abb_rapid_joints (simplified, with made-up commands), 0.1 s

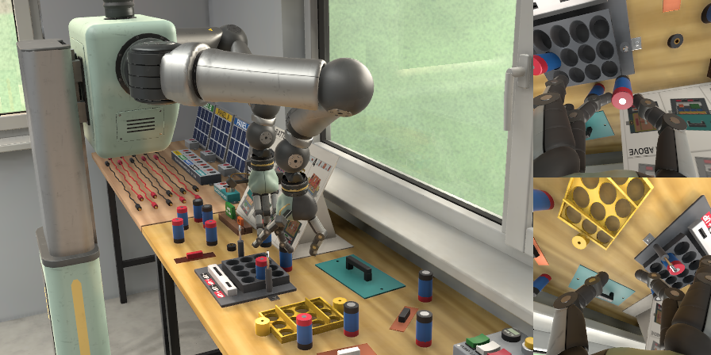R joints 88 45 -118 129 -60 -24 32, 382 -170 138, 11 10 -99, -71 71 0, 38, tips 0 -29 145, 23 102 129, 0 27 147, -23 102 129. L joints 90 20 -120 114 -62 -12 76, 394 79 118, 0 0 -100, 25 97 0, 26, tips 0 23 145, 23 -81 144, 0 -20 146, -23 -81 144. Torso joints 803. Base. Camera -214 -1481 754, 35 89 -29, 92 -38 -4
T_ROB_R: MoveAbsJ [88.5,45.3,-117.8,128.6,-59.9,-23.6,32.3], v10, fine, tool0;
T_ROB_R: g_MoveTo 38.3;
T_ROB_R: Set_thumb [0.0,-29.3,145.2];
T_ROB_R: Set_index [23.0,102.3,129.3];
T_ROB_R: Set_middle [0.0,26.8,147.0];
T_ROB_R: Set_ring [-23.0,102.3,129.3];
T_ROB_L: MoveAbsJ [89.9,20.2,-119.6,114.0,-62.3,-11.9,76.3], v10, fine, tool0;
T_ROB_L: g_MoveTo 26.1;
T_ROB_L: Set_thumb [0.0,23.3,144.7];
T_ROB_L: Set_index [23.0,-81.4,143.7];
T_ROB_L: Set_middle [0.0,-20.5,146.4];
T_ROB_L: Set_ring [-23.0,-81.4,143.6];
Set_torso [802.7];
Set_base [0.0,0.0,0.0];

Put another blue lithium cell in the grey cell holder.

T_ROB_R: MoveAbsJ [90.9,52.2,-120.0,122.9,-58.0,-17.8,20.4], v400, fine, tool0;
T_ROB_R: g_MoveTo 38.2;
T_ROB_R: Set_thumb [0.0,-29.2,145.2];
T_ROB_R: Set_index [23.0,102.0,129.9];
T_ROB_R: Set_middle [0.0,26.4,146.9];
T_ROB_R: Set_ring [-23.0,102.0,129.9];
T_ROB_L: MoveAbsJ [90.4,11.6,-115.7,112.5,-65.8,-9.4,84.2], v400, fine, tool0;
T_ROB_L: g_MoveTo 11.2;
T_ROB_L: Set_thumb [0.0,11.9,140.8];
T_ROB_L: Set_index [23.0,-78.3,144.8];
T_ROB_L: Set_middle [0.0,-5.1,141.0];
T_ROB_L: Set_ring [-23.0,-78.4,144.7];
Set_torso [800.7];
